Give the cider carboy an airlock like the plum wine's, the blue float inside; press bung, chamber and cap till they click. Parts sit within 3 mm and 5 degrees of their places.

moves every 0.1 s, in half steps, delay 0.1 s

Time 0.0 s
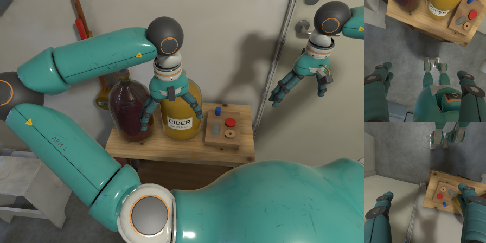C549 R581631390500600500402500481126t500425646i512574647m488574647e646571353 L489626363500600499598500520126t500575645i512426647m488426647e421580337

hold
R500492500e492476485 L500492500e499516515
R499476497e476432458 L501476498e501532536
R499462497502500501500e458400442 L499464497502500501500e505534542
R500464500e450398441 L499466497e510530539
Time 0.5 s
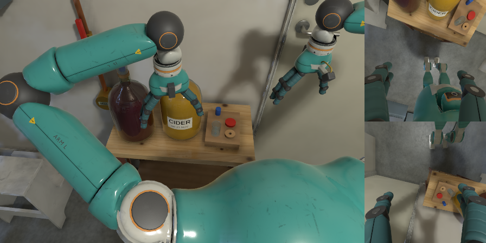C549 R581627390500600500402500481126t500425646i512574647m488574647e644564349 L489622363500600500598500520126t500575645i512426647m488426647e421584341

R502478501e458428463 L500480500498500499500e514534534
R501496503498500499500 L501496504e513542532
L501504504498500499500e508530520
R499502502
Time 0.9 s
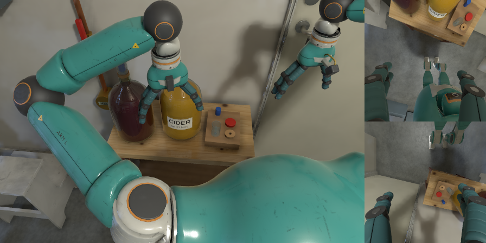C549 R581623390500600500402500481126t500425646i512574647m488574647e636548341 L489618363500600500598500520126t500575645i512426647m488426647e424591349

hold
hold
hold
B502496500
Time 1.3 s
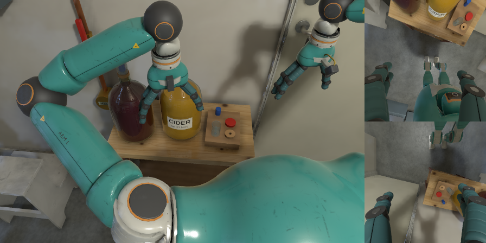C549 R581623390500600500402500481126t500425646i512574647m488574647e636549341 L489618363500600500598500520126t500575645i512426647m488426647e424593350

B504489500
B506481500
B508475500
B510471500
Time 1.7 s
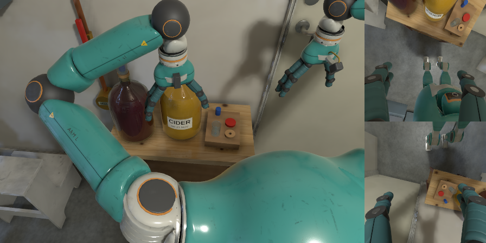C549 R586623393500600500402500481126t500425646i512574647m488574647e640549344 L494618366500600500598500520126t500575645i512426647m488426647e428593352

B511469501
B511468501
B510469500
B509471500
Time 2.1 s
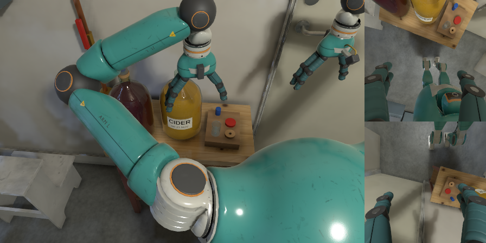C549 R599623401500600500402500480126t500425646i512574647m488574647e652549351 L507618374500600500598500520126t500575645i512426647m488426647e440593359

B508475500
B507481500
B504488500
B502495500
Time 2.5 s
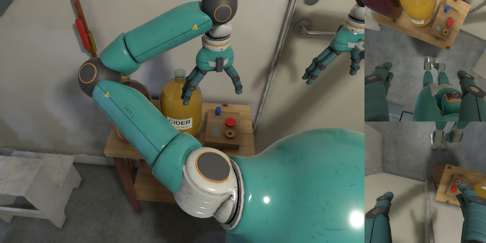C549 R609623407500600500402500480126t500425646i512574647m488574647e662549357 L517618379500600499598500520126t500575645i512426647m488426647e451593365

hold
hold
hold
hold
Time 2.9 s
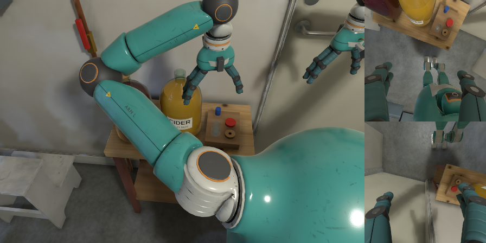C549 R609623407500600500402500480126t500425646i512574647m488574647e663549358 L517618379500600500598500520126t500575645i512426647m488426647e452593366

L506508506500484500500t500497500i500503500m500503500e498486493
L509518511500470500500t500488500i500512500m500512500e497476489
L510522514500466500500t500488500i500512500m500512500e499478491
L513526517500464500500t500490500i500511500m500511500e501482496
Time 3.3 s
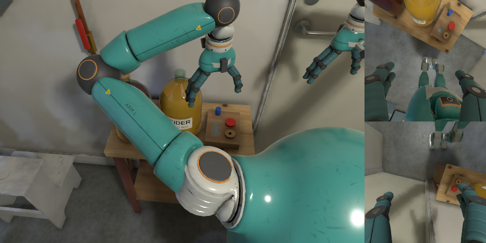C549 R609623407500600500402500480126t500425646i512574647m488574647e663549358 L518621381500600499594500534117t500568646i512434647m488434647e451590364

Re498496499 L518532523500464500500t500493500i500511500m500511500e505480497
L520540528500464500500t500494500i500511500m500511500e509488505
L521544530502464501500t500494500i500511500m500511500e511498512
L521544530503464499500t500494500i500511500m500511500e515510520
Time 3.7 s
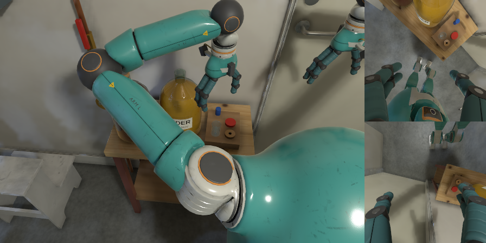C549 R609623407500600500402500480126t500425646i512574647m488574647e663548358 L522629386500600499581501558094t500558646i512447647m488447647e453587365

L523546531501464498500t500493500i500511500m500511500e518516523
L523548531500466500500t500492500i500511500m500511500
L523550531500466500500t500491500i500512500m500512500
L523548531500464500500t500491500i500505500m500505500
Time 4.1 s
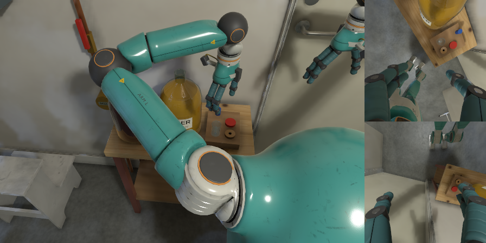C549 R609623407500600500402500480126t500425646i512574647m488574647e663549358 L527639393500600499563501578074t500550646i512459647m488459647e457589370

L521550530500464500500t500491500i500505500m500505500
L521550530502464501500t500492500i500503500m500503500
L521548532502464501500i500501500m500501500
L523548533501466498500t500490498i500510498m500510498
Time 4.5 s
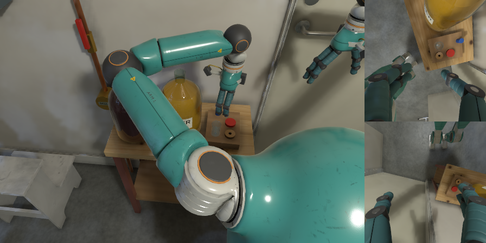C549 R609623407500600500402500480126t500425646i512574647m488574647e663549358 L532650400499600500538501592058t500540646i512465647m488465647e462594375

L523548531501466498500t500497500i500502500m500502500
L523548531500464500500t500492499i500507499m500507499
L521550530500464500500t500500501i500497500m500497500e528538522
L521550532502464501500i500497500m500497500
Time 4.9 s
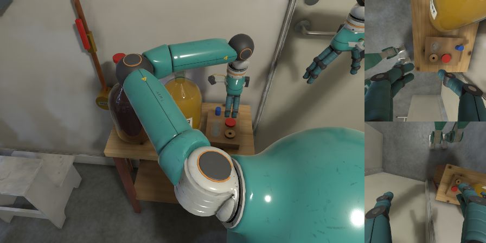C549 R609623407500600500402500480126t500425646i512574647m488574647e663549358 L537661407500600499512501599045t500533645i512470646m488470646e468600380

L521548532502464501500t500502500
L523548531501466498500
L522548528501466498500
L519546525500464500500
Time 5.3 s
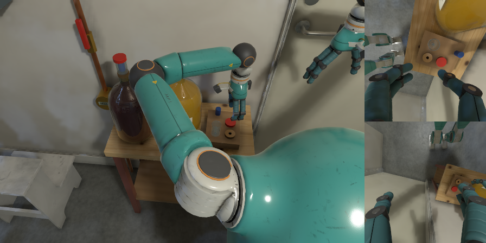C549 R609623407500600500402500480126t500425646i512574647m488574647e663549358 L542672414500600499485501599050t500534646i512467646m488467646e474608384

L513544519502464501500
L506544508502466501500
L501536503500466500500
L500530500500468500500
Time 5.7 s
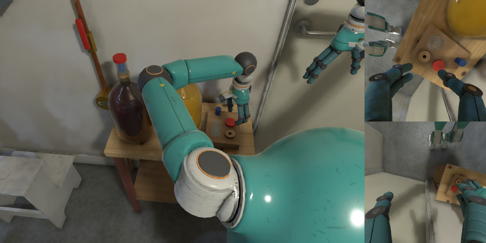C549 R609623407500600500402500480126t500425646i512574647m488574647e663549358 L544682417500600500459500591050t500534645i512467646m488467646e478614386

L500524500500480500500
L500518500
L500510500
hold
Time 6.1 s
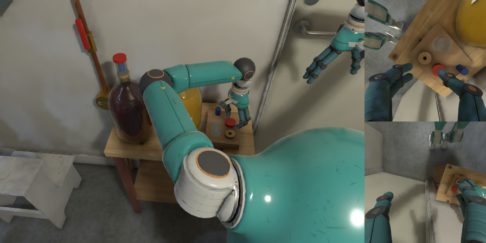C549 R609623407500600500402500480126t500425646i512574647m488574647e663549358 L544687417500600499448500585050t500534645i512467646m488467646e479617386

hold
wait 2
L498514499
L494532498
L491554495
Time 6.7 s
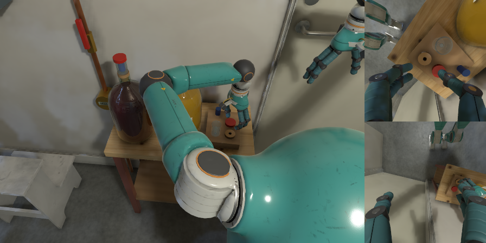C549 R609623407500600500402500480126t500425646i512574647m488574647e663549358 L544689417500600500448500585050t500534645i512467646m488467646e478618386

L492566493
L494566494
L494552498
L498534499
